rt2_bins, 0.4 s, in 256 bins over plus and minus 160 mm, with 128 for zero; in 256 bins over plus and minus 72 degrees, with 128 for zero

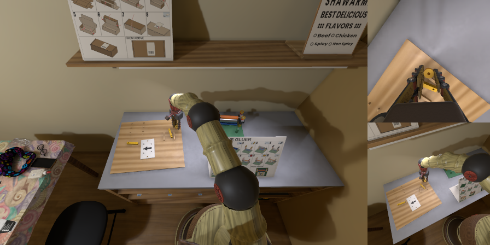R 663 406 66, 1 1 -100, -51 -86 -1, 27. Base. Camera 54 215 931, 60 13 -79, 22 -98 0

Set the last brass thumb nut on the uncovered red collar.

0 137 112 163 128 128 152 254 128 128 128
